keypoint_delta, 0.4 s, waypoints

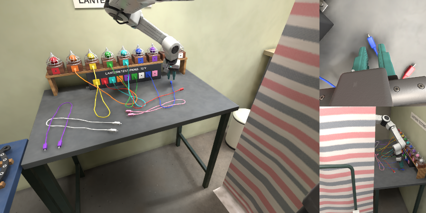R 78 435 975, 7 93 37, 98 0 -20, 22. Base. Camera 1309, 1 56 83, 100 -1 0

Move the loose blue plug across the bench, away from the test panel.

R512535510477501490478501512 B500500500
